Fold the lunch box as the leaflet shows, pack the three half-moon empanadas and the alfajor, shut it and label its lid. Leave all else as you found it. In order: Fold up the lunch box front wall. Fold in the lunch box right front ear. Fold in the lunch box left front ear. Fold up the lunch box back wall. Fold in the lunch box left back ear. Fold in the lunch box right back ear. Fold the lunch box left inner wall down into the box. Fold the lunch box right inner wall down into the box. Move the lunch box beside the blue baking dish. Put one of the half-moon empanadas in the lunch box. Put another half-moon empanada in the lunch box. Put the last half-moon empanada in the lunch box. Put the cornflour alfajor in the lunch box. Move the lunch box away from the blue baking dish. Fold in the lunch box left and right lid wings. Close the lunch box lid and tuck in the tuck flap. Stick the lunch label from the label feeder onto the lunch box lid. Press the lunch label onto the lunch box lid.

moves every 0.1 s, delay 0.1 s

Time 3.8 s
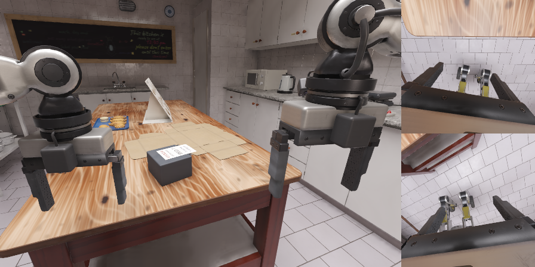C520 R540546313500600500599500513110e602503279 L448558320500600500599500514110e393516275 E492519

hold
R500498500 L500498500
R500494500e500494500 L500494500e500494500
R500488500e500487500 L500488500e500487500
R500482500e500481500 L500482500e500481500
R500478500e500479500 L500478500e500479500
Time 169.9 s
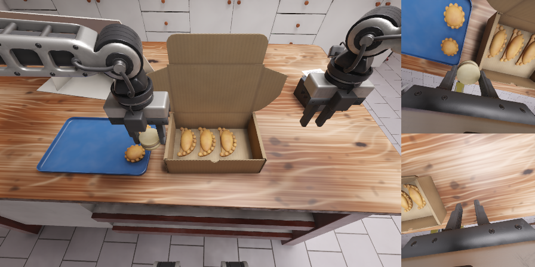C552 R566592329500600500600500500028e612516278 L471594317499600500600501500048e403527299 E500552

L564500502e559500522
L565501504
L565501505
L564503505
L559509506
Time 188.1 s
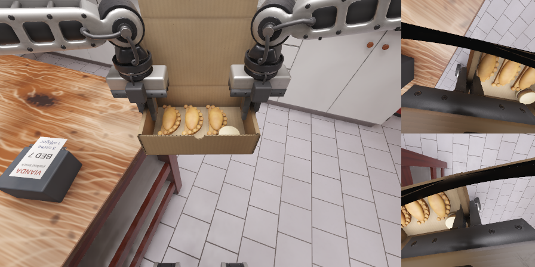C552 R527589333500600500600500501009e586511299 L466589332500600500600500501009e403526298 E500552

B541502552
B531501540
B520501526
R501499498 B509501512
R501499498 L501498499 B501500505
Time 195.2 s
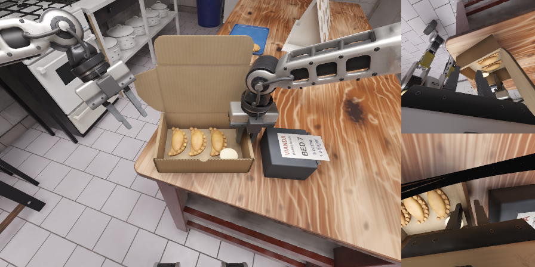C552 R530613333500600499600500501028e585524302 L458589330547586480567480571036e387535285 E500552

R508459491493515507500 L488489518487475487500
R512471493489522511524e526494482 L489490522487474487500
R514481495486525514500e528503481 L489490525487474487500
R515487496485527515500e527508481 L493491529488476487500
R515489497485528514500 L501491533489480489500
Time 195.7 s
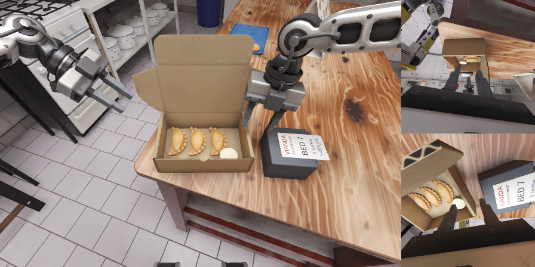C552 R534594329484598488595513472052e597518294 L452583340574567490522490597036e383539280 E500552

R515489501485528514500 L514491527493487493500
R514489504486527515500 L529490514497494497500e510497512
R513489507486527515500 L538489503e510492513
R512489511486527514500 L540489499e510492512
R512489516485528514500 L540489499e512497513
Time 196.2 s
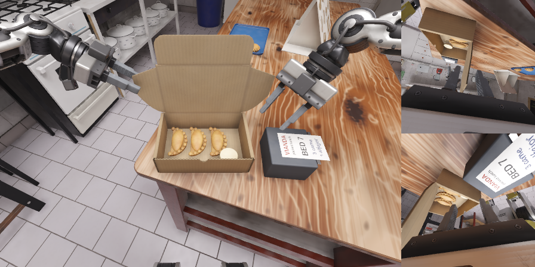C552 R541588330449584481563520425052e610524284 L461578351582557500500500600036e387539285 E500552

R511489520485528514500 L540489500e513495513
R511489524486527515500 L531492499e512496512
R511490528486527515500 L514496500
R509492523489521511500
R504496511495511505500
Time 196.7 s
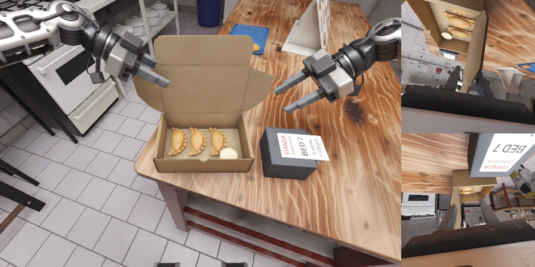C552 R548582342422562494513506401052e613529279 L478573351582557500500500600036e392537291 E500552

L500500499
R500500500
L500500500
R500500513499500500500 L500500500500500500464
R500499535499502501500
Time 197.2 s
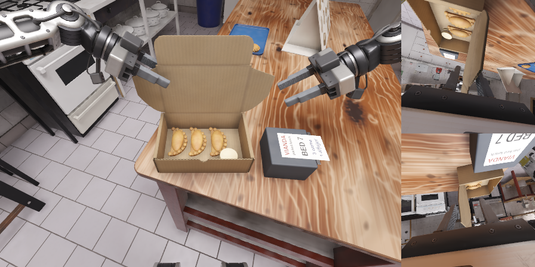C552 R549581344419559499503502400052e614530279 L478573350582557500500500600036e393537291 E500552

R492499545499503502500 L500500501
R479500538
R475500521
R483500502
R492500489
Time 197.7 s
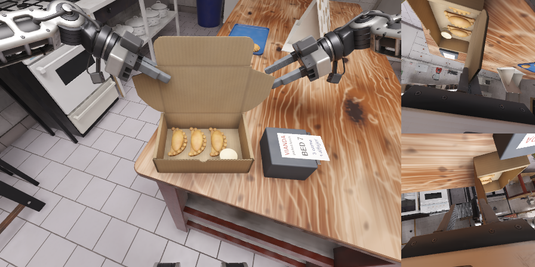C552 R542581361418557500500500400052e601533292 L478573351582557500500500600002e393537291 E500552

R496500484e512493489 Le500501500
R495500483
R493500482
R490500483
R487500485
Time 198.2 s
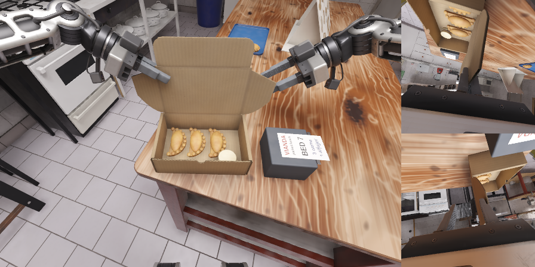C552 R539581354418557501499501400052e607530288 L478573350582557498502500600002e393537291 E500552

R483500486
R481500486
R481500487
R480500490
R479500494
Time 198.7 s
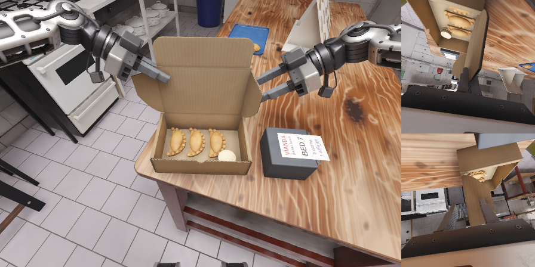C552 R531581347418557501500501400051e609529285 L478573350582557498502500600002e393537291 E500552

R479499498
R481499502499500500488
R484500503
R487501505500500500472
R491500508
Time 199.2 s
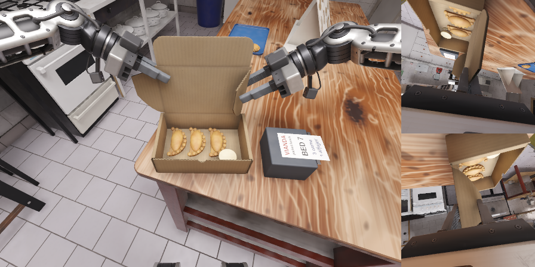C552 R521581346418558500500500400040e606529289 L478573351582557499501500600002e393537291 E500552

R493500507500500500490e493498506
R497500508500500500486e494498505
R499500506e496498503
R500500503500500501497
hold
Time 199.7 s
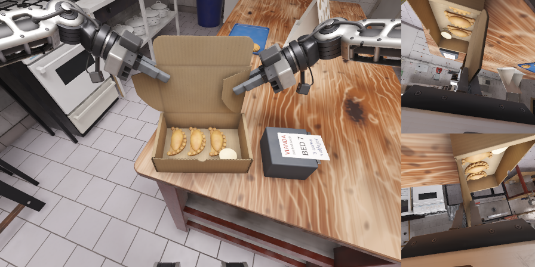C552 R519581349418558500500500400011e602529292 L478573351582557500500500600002e393537291 E500552

hold
hold
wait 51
L501500500500500500523
hold
hold
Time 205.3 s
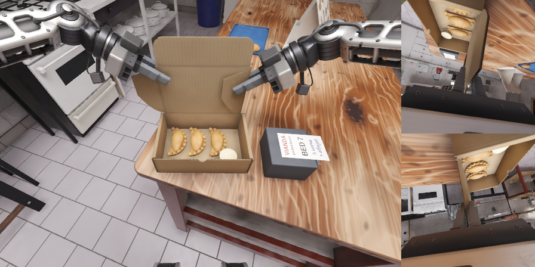C552 R519581350418557500500500400007e602529292 L478573351582557499501500600025e393537291 E500552

hold
L488503500
L467507501
L452509501
L448510501
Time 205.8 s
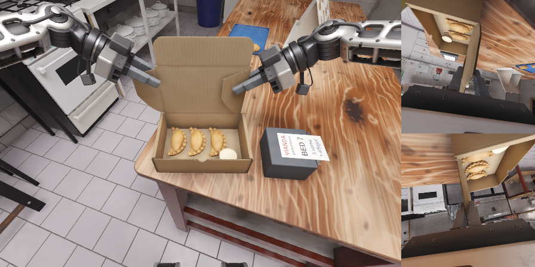C552 R519581350418557500500500400007e602529292 L469575351582557500500500600025e390538289 E500552

L455510508500500500527
L465511519
L486509527
L511507526500500501500
L522504516
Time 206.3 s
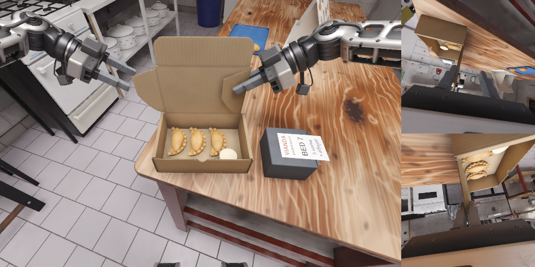C552 R519581349418557500500500400007e602529292 L453580359582557500501500600052e390541288 E500552

L517502501
L509501490e492497493
L504500484e487495489
L504499482
L507500482
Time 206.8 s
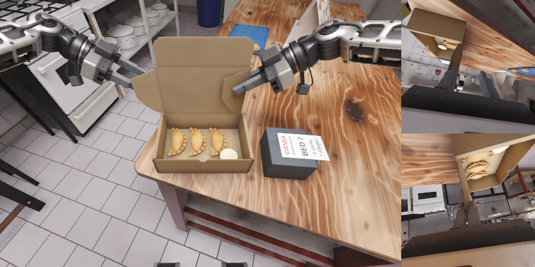C552 R519581349418557499501500400008e602529292 L459581357582558500500500600052e392541290 E500552

L511500484
L514500485
R499500502500502500495 L516500485
R498500501500502500495 L519500485
L521500487
